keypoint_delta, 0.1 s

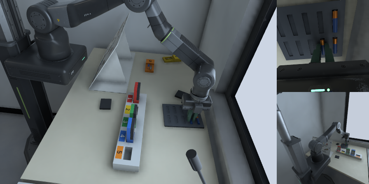R 265 655 621, 0 100 0, 100 0 -2, 9. Base. Camera 675, 3 64 77, 100 -5 0

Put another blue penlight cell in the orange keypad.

R501499500509500499490500499
